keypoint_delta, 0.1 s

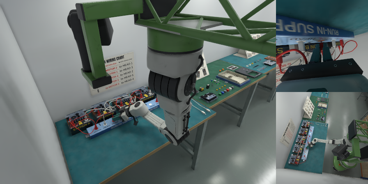R -205 754 865, -83 52 21, -24 0 -97, 12. Base. Camera 812, -3 53 85, 100 5 0

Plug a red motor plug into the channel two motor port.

R496509501501506488507506511 B500500500
